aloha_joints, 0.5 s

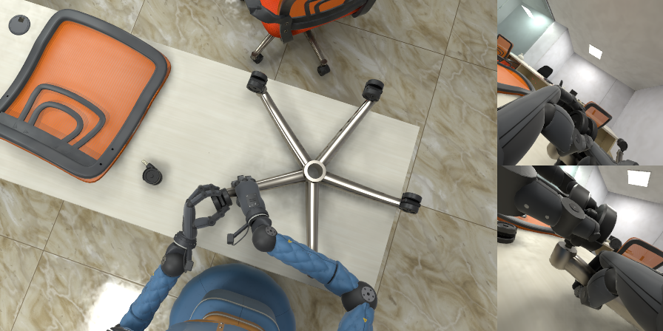R joints 69 9 -79 95 15 -56 68, 560 146 36, 19 36 -91, 84 42 34, 0, tips 16 44 121, 24 51 124, 6 48 123, -13 47 119. L joints -6 13 -10 137 -21 -21 100, 503 174 157, 74 -67 -7, -65 -68 -33, 37, tips 16 -16 123, 25 -65 124, 6 -74 125, -15 -68 121. Torso joints 232. Camera 458 68 1300, 14 5 -99, 32 -95 0
[-0.110, 0.223, -0.171, 2.390, -0.358, -0.368, 1.737, 0.39, 0.016, -0.016, 0.123, 0.025, -0.065, 0.124, 0.006, -0.074, 0.125, -0.015, -0.068, 0.121, 1.199, 0.151, -1.381, 1.654, 0.254, -0.971, 1.190, 0.00, 0.016, 0.044, 0.121, 0.024, 0.051, 0.124, 0.006, 0.048, 0.123, -0.013, 0.047, 0.119, 0.232]

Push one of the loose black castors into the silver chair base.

[-0.135, 0.201, -0.156, 2.361, -0.367, -0.298, 1.744, 0.23, 0.019, -0.055, 0.112, 0.024, -0.049, 0.119, 0.006, -0.058, 0.121, -0.014, -0.062, 0.119, 1.205, 0.151, -1.380, 1.657, 0.264, -0.977, 1.186, 0.00, 0.021, 0.070, 0.107, 0.022, 0.032, 0.114, 0.006, 0.042, 0.119, -0.013, 0.047, 0.118, 0.232]
